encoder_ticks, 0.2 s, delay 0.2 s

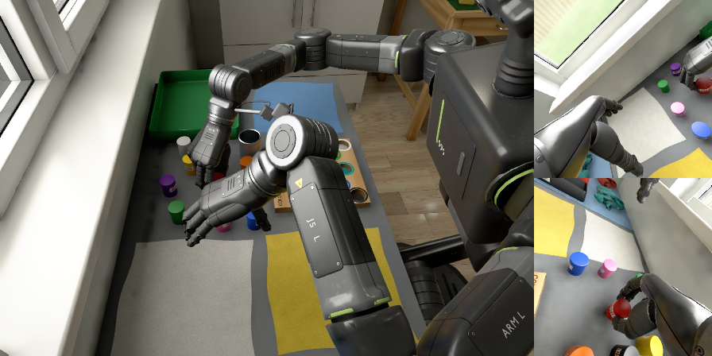R joints 86 36 -71 91 82 -63 -9, 581 -79 45, 0 0 -100, 50 86 0, 28, tips 15 25 124, 24 68 126, 6 68 125, -10 40 59, -21 39 53. L joints 100 41 -67 115 62 -97 66, 530 144 176, 0 0 -100, -100 0 0, 96, tips 15 12 123, 21 -106 124, 4 -106 125, -13 -107 122, -28 -104 102. Torso joints 152. Base. Camera 476 502 687, -1 -67 -74, -100 1 0
3027,2454,1240,3079,2984,1334,1945,28,15,25,124,24,68,126,6,68,125,-10,40,59,-21,39,53,3185,2520,1284,3356,2754,943,2798,96,15,12,123,21,-106,124,4,-106,125,-13,-107,122,-28,-104,102,152,0,0,2048

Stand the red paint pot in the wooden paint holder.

3076,2475,1255,3124,3014,1288,1981,13,16,36,121,23,63,124,6,64,124,-10,41,57,-21,40,52,3186,2520,1284,3357,2755,942,2798,96,15,12,123,21,-106,124,4,-106,125,-13,-107,122,-28,-104,102,152,0,0,2048
